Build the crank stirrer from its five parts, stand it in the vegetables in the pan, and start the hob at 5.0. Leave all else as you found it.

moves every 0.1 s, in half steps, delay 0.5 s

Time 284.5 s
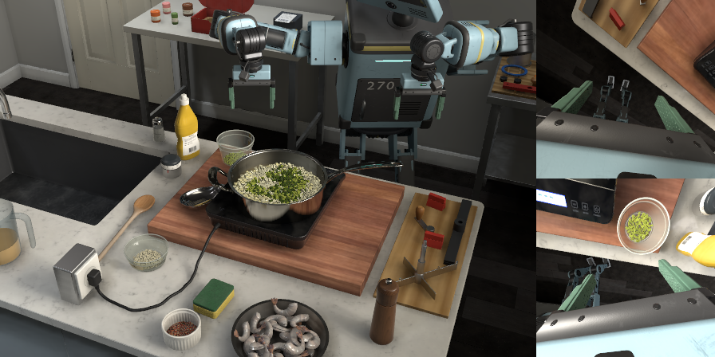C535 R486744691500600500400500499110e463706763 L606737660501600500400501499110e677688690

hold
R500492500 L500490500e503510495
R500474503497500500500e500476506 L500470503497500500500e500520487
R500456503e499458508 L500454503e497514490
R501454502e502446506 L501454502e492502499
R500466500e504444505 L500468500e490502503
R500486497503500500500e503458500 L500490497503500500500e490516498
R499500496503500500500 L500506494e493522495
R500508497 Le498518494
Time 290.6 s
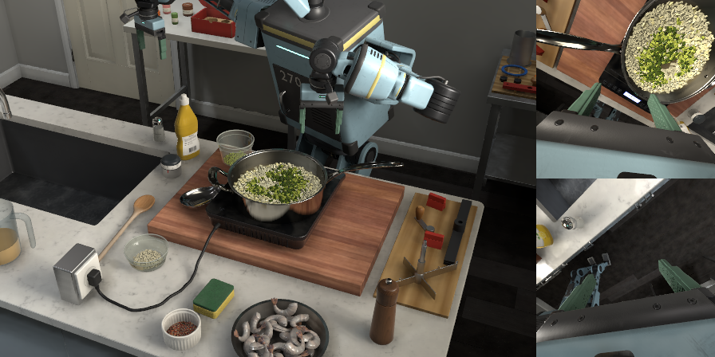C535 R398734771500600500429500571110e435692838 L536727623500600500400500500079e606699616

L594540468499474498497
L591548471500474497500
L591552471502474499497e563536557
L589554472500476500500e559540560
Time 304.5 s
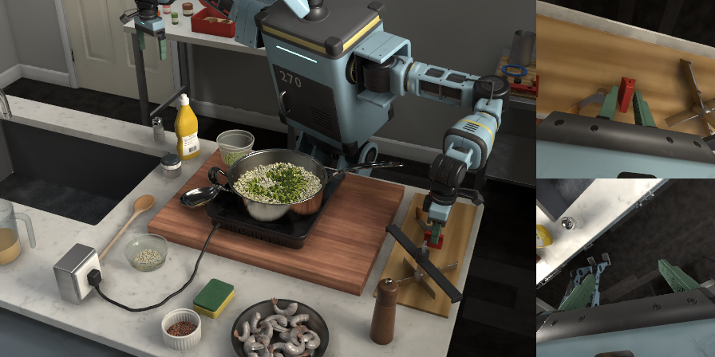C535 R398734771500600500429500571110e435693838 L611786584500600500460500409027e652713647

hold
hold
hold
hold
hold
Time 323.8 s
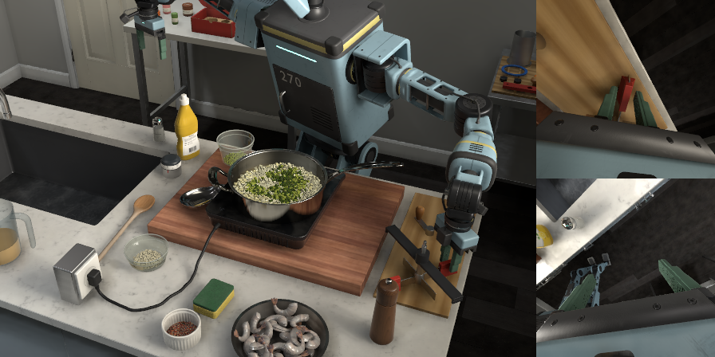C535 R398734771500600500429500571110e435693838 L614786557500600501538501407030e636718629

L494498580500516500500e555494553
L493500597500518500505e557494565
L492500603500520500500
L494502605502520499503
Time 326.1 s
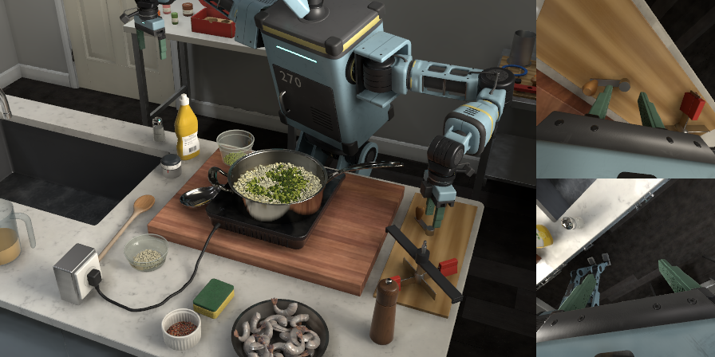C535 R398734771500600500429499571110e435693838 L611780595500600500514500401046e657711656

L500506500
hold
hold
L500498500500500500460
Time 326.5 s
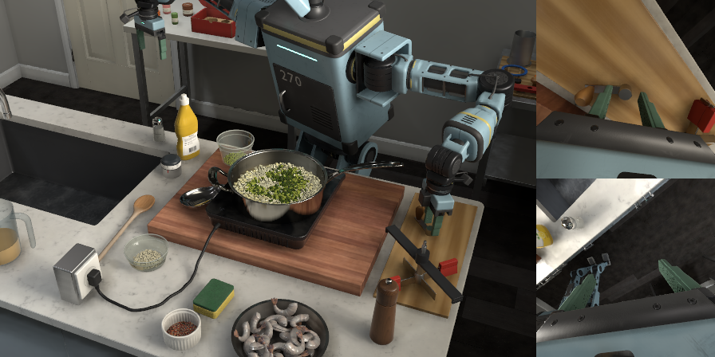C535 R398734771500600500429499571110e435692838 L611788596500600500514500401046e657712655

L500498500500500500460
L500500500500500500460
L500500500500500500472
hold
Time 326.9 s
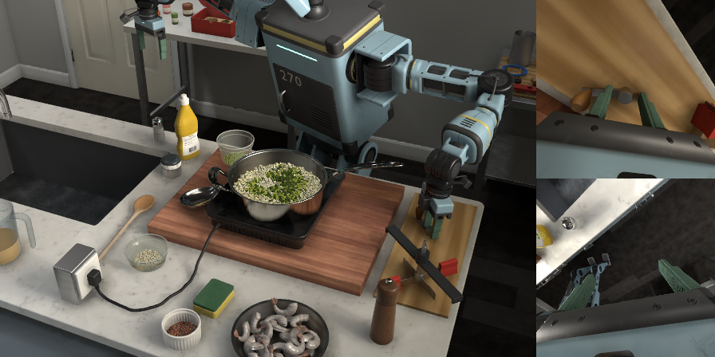C535 R398734771500600500429499571110e435692838 L611790596500600500514500401046e656712654

hold
hold
hold
L497496497
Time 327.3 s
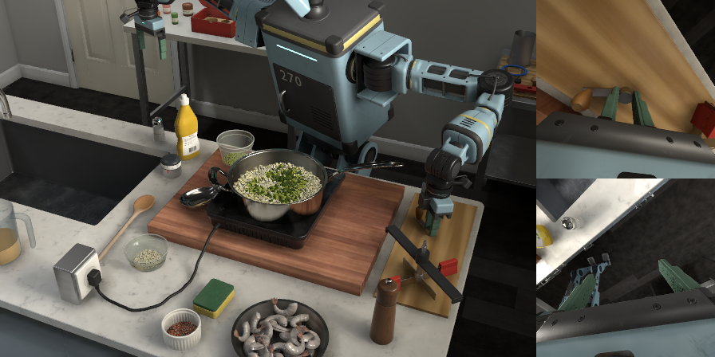C535 R398734771500600500429499571110e435692838 L611790596500600500514500401023e656712654

L495488488
L488468471
L483450452
L477436438
L473428431e466514450
L472424427
L474426425
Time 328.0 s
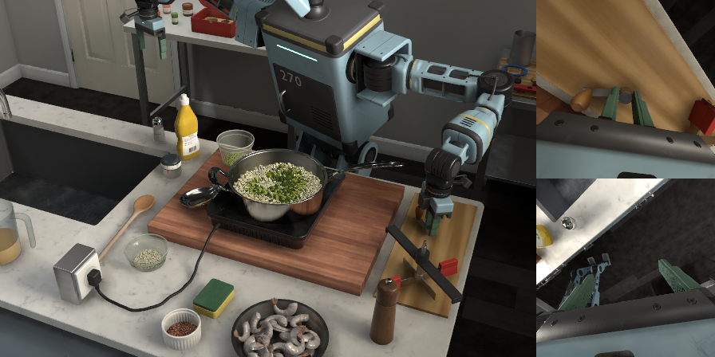C535 R398734771500600500429499571110e435692838 L610788594500600500514500401023e656712653

L475426427
L472430427
L470436421
L472448419499502498500
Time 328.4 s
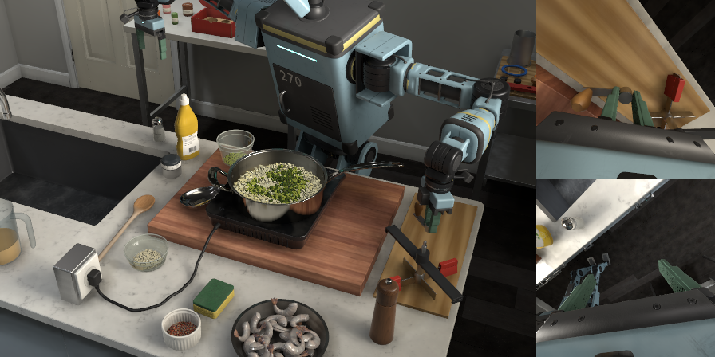C535 R398734771500600500429499571110e435692838 L605774580500600500514500401023e651713645

L474466428
L478486443
L488502463
L495510481
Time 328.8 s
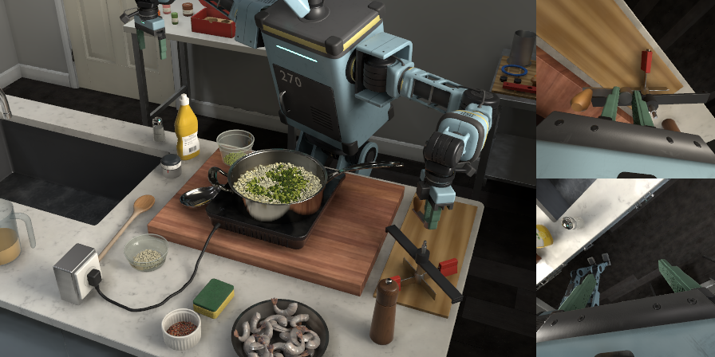C535 R398734771499600500429499571110e435692838 L599758564499600500514501401023e639715632

L500512494
L502512499
hold
L500504500
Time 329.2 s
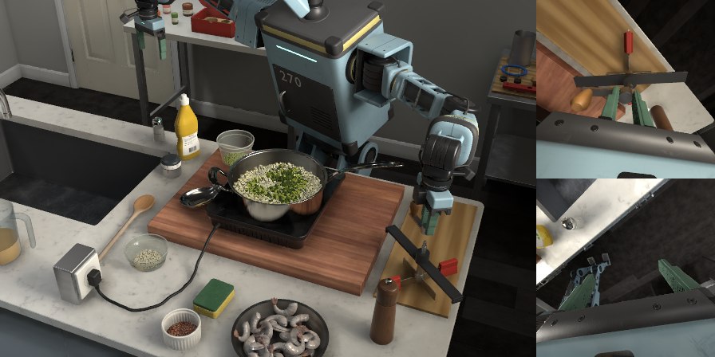C535 R398734771500600500429499571110e435692838 L594752550500600501513501401023e623714621

hold
hold
hold
L502498499503500500500
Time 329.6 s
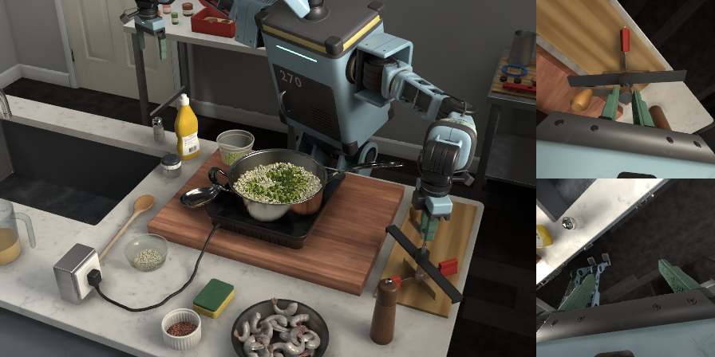C535 R398734771500600500429499571110e435692838 L594755549500600500513500401023e621714620

hold
L502502499502500499500
L502504499
L502508499
L500510500
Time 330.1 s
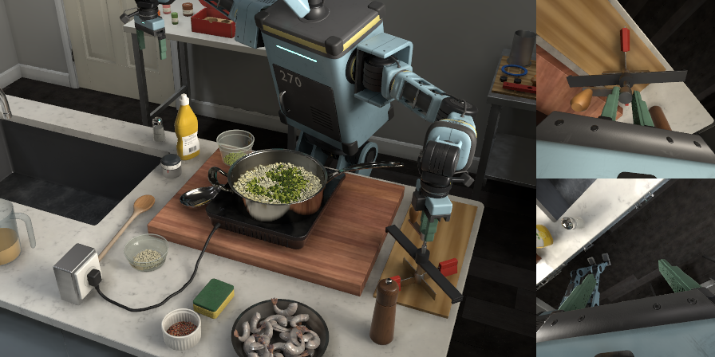C535 R398734771500600500429499571110e435692838 L594755549500600500513500401023e621715620

L500514500
L500516500
L501514502
L501510502
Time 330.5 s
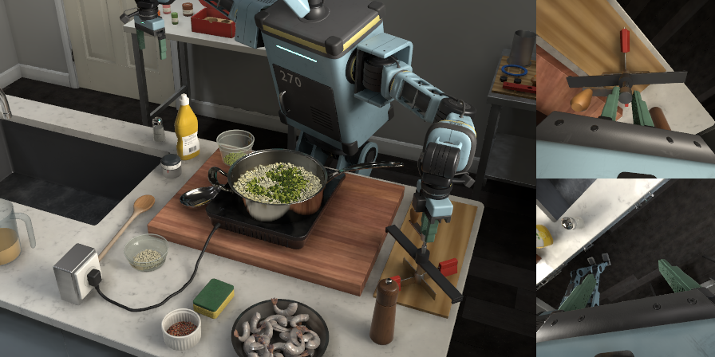C535 R398734771500600500429499571110e435692838 L594756548501600501513501401023e620715619

L500506500
L500504500
L500508500
L500514500
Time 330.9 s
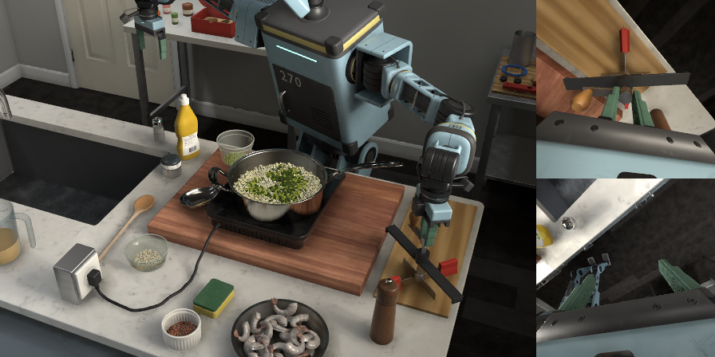C535 R398734771500600500429499571110e435692838 L594759548501600501513501401023e620715619

L500520500
L500528500
hold
hold
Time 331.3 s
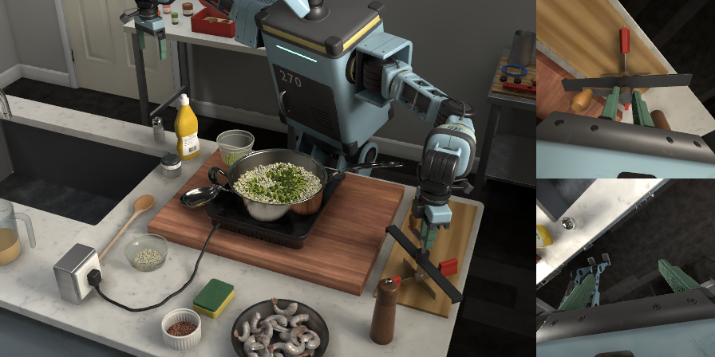C535 R398734771500600500429499571110e435692838 L594760548501600501513501401023e621716620

hold
hold
L500514500
L500506500
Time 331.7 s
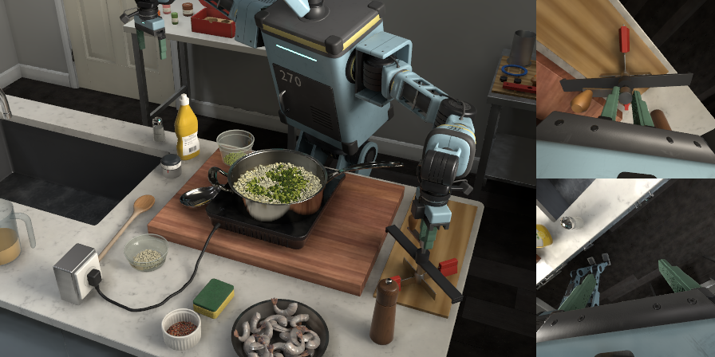C535 R398734772500600500429500571110e435692838 L594761548500600500513500401023e621716620

L500500500
L500496500
L500494500
hold
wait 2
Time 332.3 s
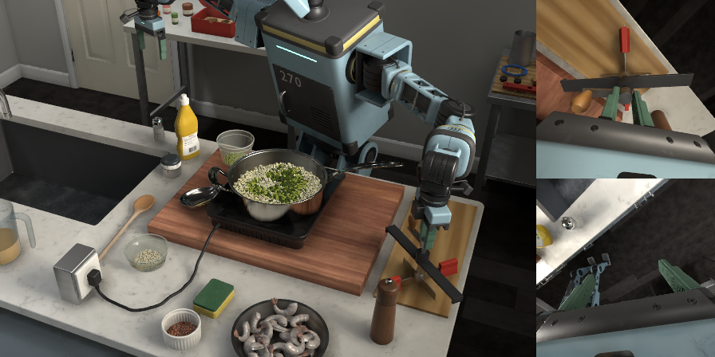C535 R398734771500600500429500571110e435693838 L594761548500600501513501401023e621716620

hold
L501492502
L500484503
L495462504
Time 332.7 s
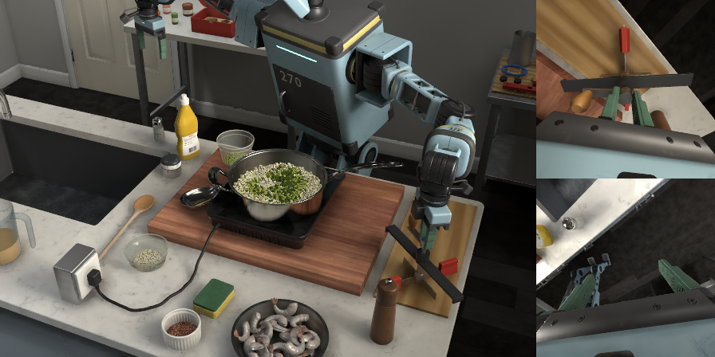C535 R398734771499600500429499571110e435693838 L594761548501600501513501401023e621716619

L486440509
L470418520
L452410533
L438412541e488472495
L434418545e486470496
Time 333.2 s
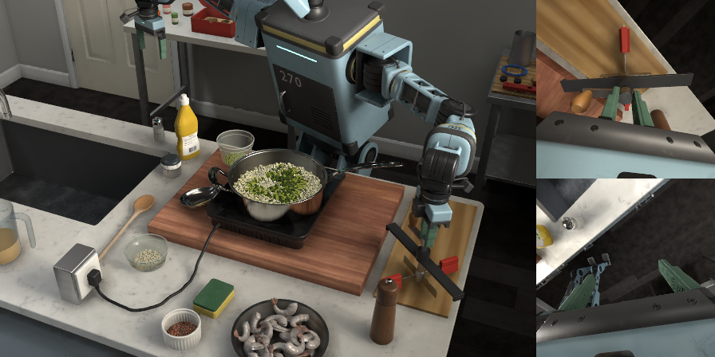C535 R398734771499600500429499571110e435692838 L594758549501600501513501401023e621716620

L434424545e483462496
L432426544e484446500
L432430547e482440500
Re499500498 L429428549e477438504
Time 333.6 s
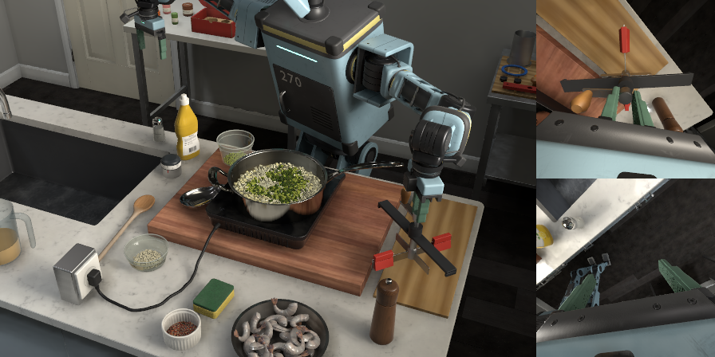C535 R398734771499600500429499571110e435692838 L586741554501600501514501401023e619712619

L423434554e471444503
L417446557e467454501
L411466559e465468498
L407482563e459474495
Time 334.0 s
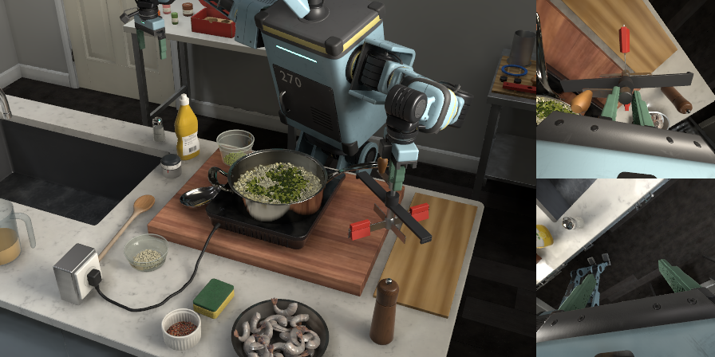C535 R398734771499600500429499571110e435693838 L572726563501600501514501401023e616704618

L405492564e460470499
L405494564501500502500e456468500
L405496564e450472500
L407500563e442474499
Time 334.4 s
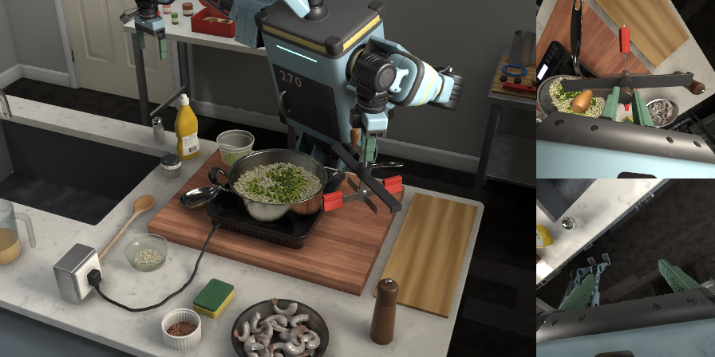C535 R398734771500600500429499571110e435693838 L555713575501600501514501401023e610692619

L405498561
L408498562
L417496557
L434496545
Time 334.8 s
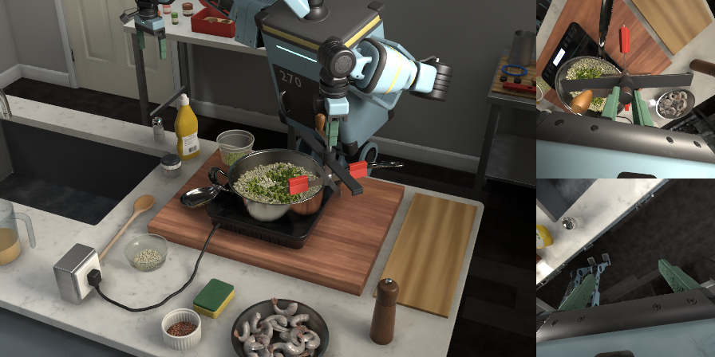C535 R398734771499600500429499571110e435693838 L535712588501600501514501401023e601686618

L455502530
L476508515
L493510504
L498510501
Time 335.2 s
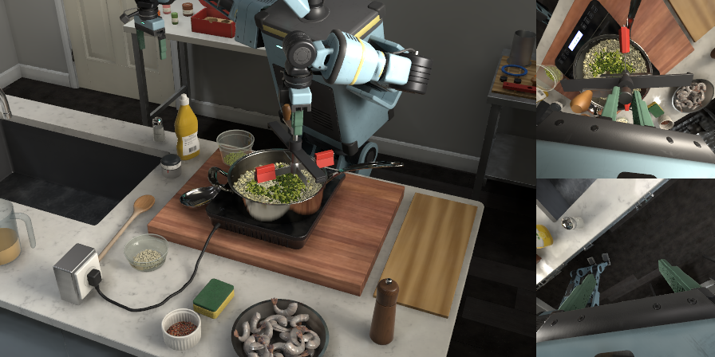C535 R398734771500600500429499571110e435693838 L515712602501600501514501401023e588681618

hold
L501500502
hold
L500498500
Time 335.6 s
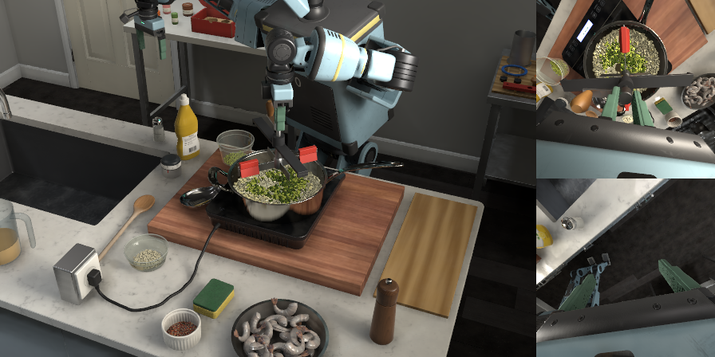C535 R398734771500600500429499571110e435693838 L506714607500600501514501401023e580680619

hold
hold
hold
L500498500502500499500
L500502500
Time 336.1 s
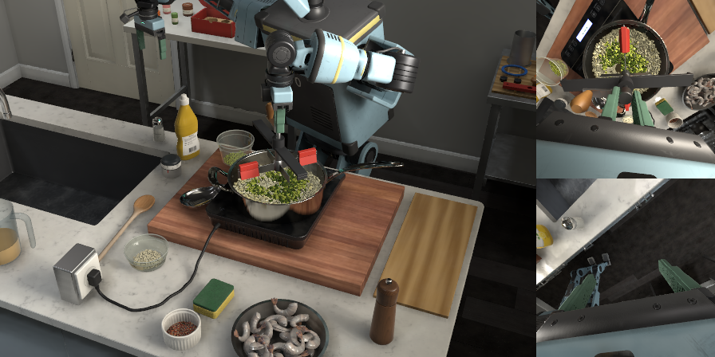C535 R398734771500600500429499571110e435693838 L506715607500600501514501401023e580680619

L500514500
L501524502
L501532502e507508496
L501538502e506510495
L500540500e506512495
L500540500
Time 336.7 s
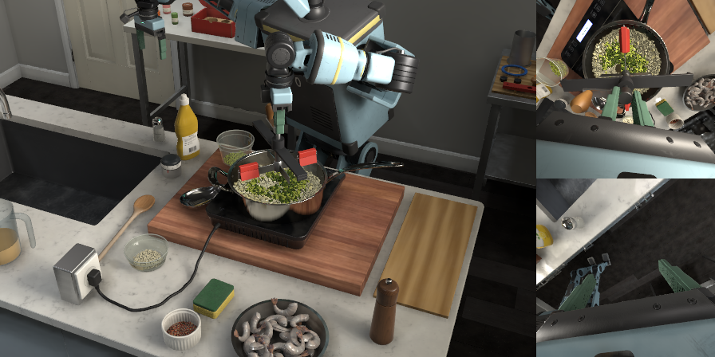C535 R398734771500600500429499571110e435693838 L506716607501600501514501401023e579681618

L500534500
L500524500
L500518500
L500514503500498500500
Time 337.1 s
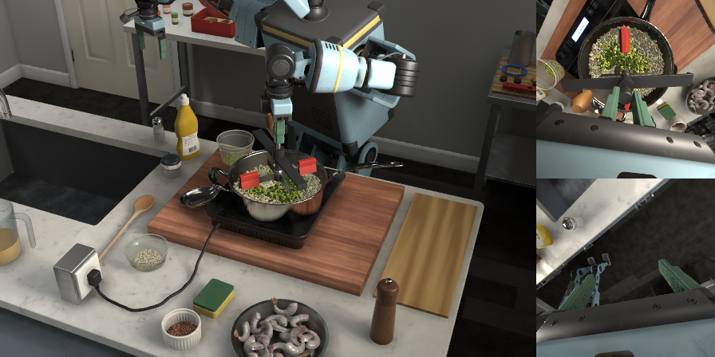C535 R398734771500600500429499571110e435693838 L506724607501600501514501401023e581683617

L500516500500492500500
L500520500502486499500
L502522499503480500500
L502524499502480499500
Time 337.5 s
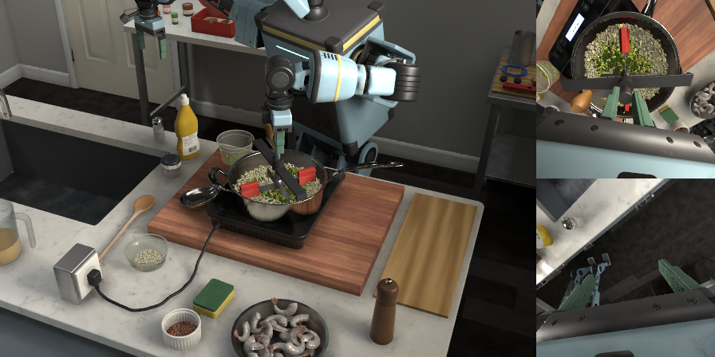C535 R398734771500600500429500571110e435693838 L506731607501600501514501401023e582686616

L502524499502500499500
L502526499502522499500
L502526499502532499500
L503528497502532499500
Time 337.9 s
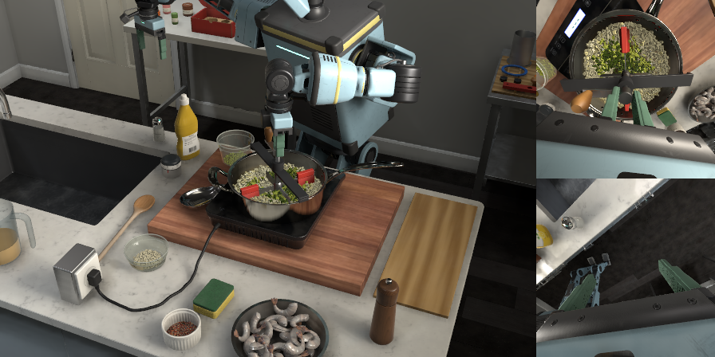C535 R398734771500600500429500571110e435693838 L506733607501600501520501402023e582687616

L502530496500508497500
L503530495500482497500
L505532496500468497500
L505532496502464499500
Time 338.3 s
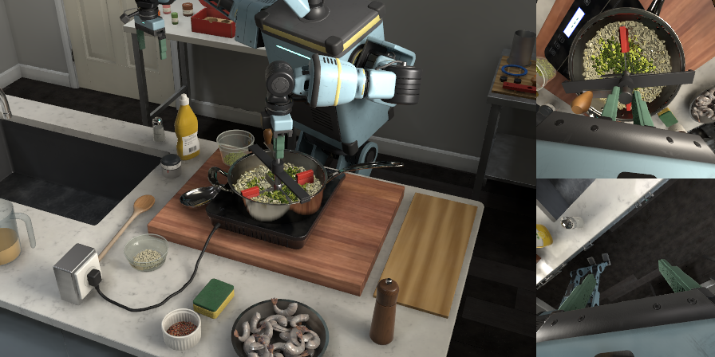C535 R398734772500600500429500571110e435693838 L506735608500600501515501401023e582688615

L503532495502474499500
L503532495502486496500
hold
L502532496500494497500
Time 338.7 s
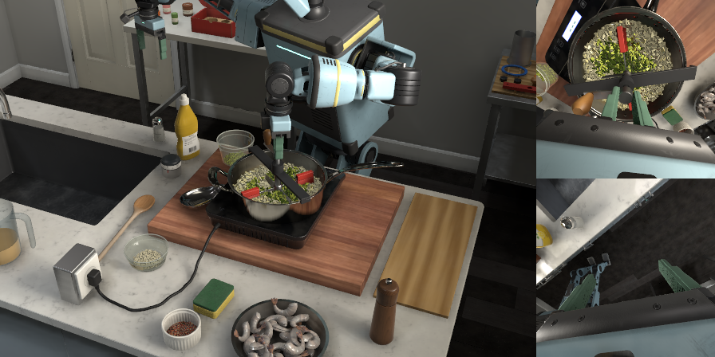C535 R398734772500600500429500571110e435693838 L506735608500600501515501401022e582688615

hold
hold
hold
L503532495502510496500e499504498
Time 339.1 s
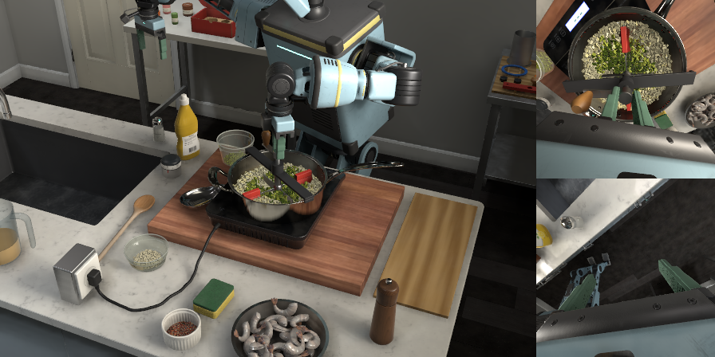C535 R398734772500600500429500571110e435693838 L506735608499600502527502404023e582688615

L503532495500526497500
L502532496500536497500
L503532495500534497500
L503532495500512497500
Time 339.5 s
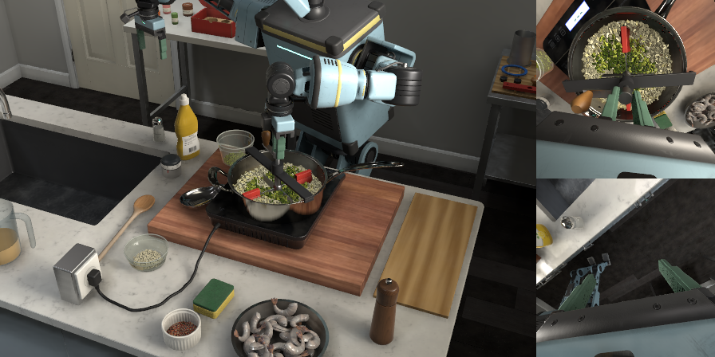C535 R398734772500600500429500571110e435693838 L506736608499600501527501404023e583688615

L503532495500486497500
L503532495499472496500
L503532495500472497500
L503532495500490497500
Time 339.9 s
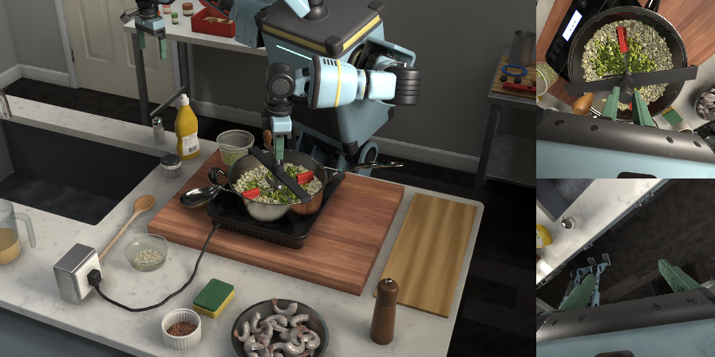C535 R398734772500600500429500571110e435693838 L506736608500600502510502400023e582688615

L502532493500512497500
L502532493500514497500
hold
hold
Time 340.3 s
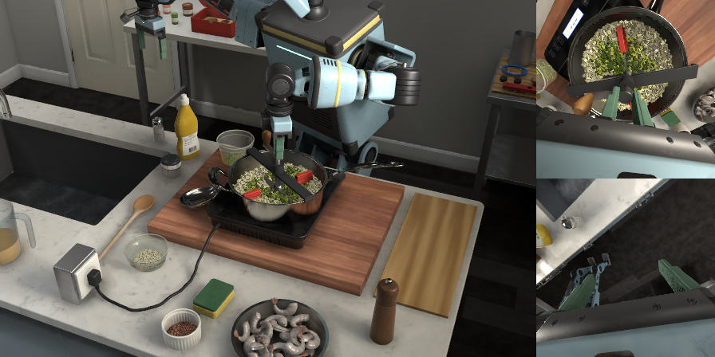C535 R398734772500600500429500571110e435693838 L506736608500600501518501402023e582688615

hold
L503520495
L503508495
L502500496
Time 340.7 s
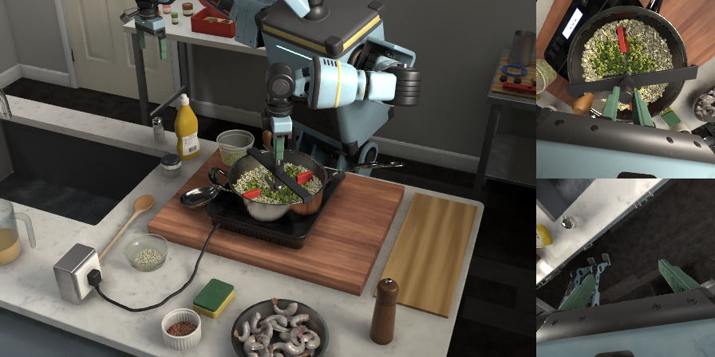C535 R398734772500600500429500571110e435693838 L506736608499600501515502401023e582689615

L503498497500502497528
L502498499
L502498499499500498500
hold
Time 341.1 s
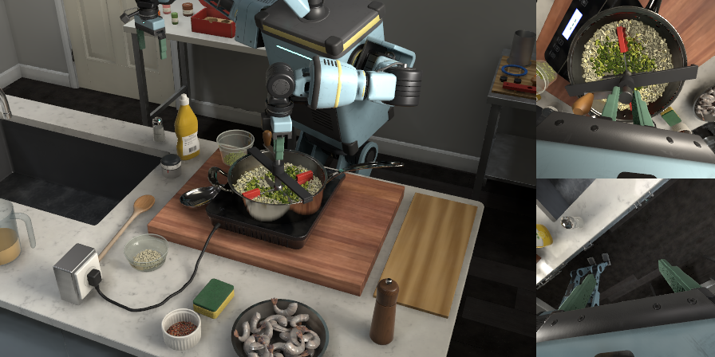C535 R398734772500600500429500571110e435693838 L506736608500600502514502401023e582689615

hold
hold
L500502500
L500496500
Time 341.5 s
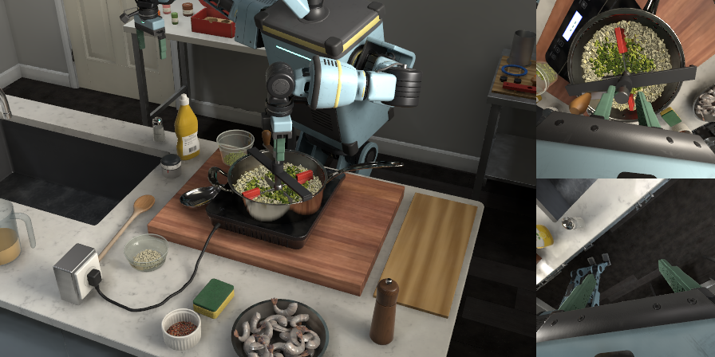C535 R398734771499600500429499571110e435693838 L506735607500600502514502401044e582689615

L500486500
L500470500e498480507
L500456500
L500448500
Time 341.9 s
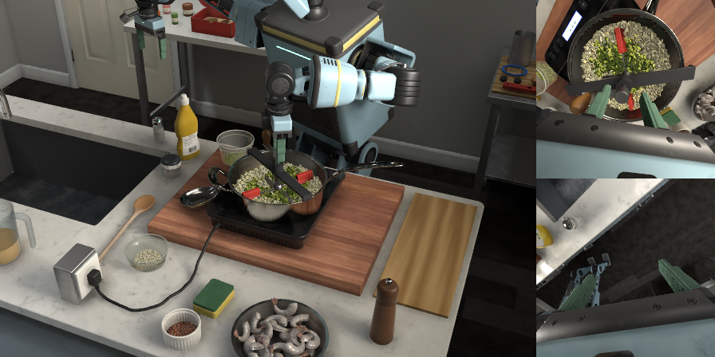C535 R398734771499600500429499571110e435693838 L506735607501600501514501401051e582688615

L500448500
L500456500
L500468500
L500486500
